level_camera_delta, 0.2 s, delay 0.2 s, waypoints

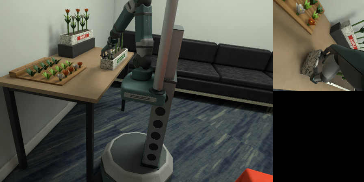R -177 441 1457, 27 95 15, -86 17 47, 23, tips 17 21 106, 16 74 108, 7 44 74. Base. Camera 1281, 5 43 90, 99 -11 0

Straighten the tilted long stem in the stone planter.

R500501474500499500499t500500500i500498500m500500500 B500500499
